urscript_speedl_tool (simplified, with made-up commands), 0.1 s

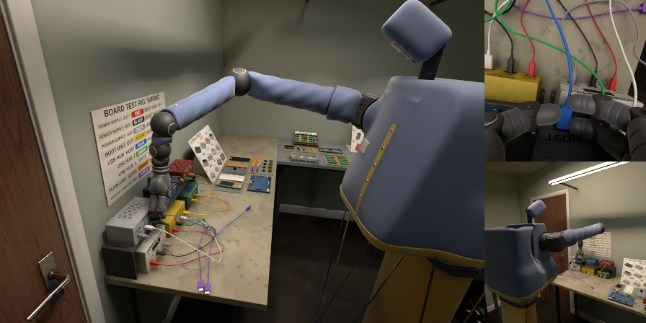R -287 588 837, -2 100 -10, -2 -10 -100, 7, tips 0 -16 159, 15 13 159, -15 15 160. Base. Camera 739, 2 38 92, 100 -5 0

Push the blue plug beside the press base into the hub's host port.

speedl(in_tool([-0.003, -0.001, 0.002, 0.00, 0.00, 0.00]), a=5)
rq_move(221)
set_thumb([0.000, -0.011, -0.005])
set_index([0.000, 0.000, 0.000])
set_middle([0.000, 0.014, -0.005])
set_base([0.000, 0.000, 0.00])
